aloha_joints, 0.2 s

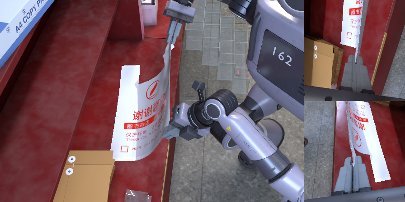R joints -50 17 81 134 102 -89 97, 182 -444 152, 67 32 -67, 70 -59 41, 6. L joints 60 -2 -66 96 41 -80 125, 426 -151 152, 35 -52 -78, -55 55 -62, 2. Torso joints 16. Camera 757 307 968, -34 -54 -77, -80 60 -7
[1.047, -0.041, -1.160, 1.669, 0.722, -1.393, 2.185, 0.02, -0.875, 0.288, 1.415, 2.338, 1.788, -1.552, 1.695, 0.06, 0.016]

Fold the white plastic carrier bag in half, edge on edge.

[1.047, -0.041, -1.159, 1.668, 0.723, -1.394, 2.185, 0.00, -0.876, 0.288, 1.416, 2.338, 1.788, -1.553, 1.696, 0.00, 0.016]
